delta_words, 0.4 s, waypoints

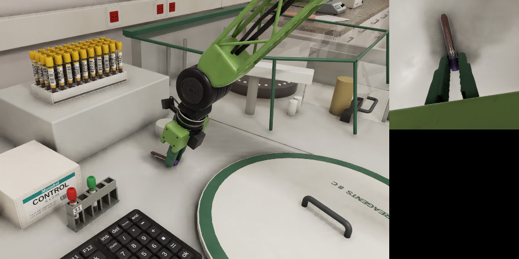R -37 476 707, -28 94 20, 57 0 82, 16. Camera 479, 2 47 88, 100 -4 0

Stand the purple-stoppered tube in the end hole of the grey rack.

R left 13 up 61 near 18 tipnear 19 cw 14 tipright 3 close 16
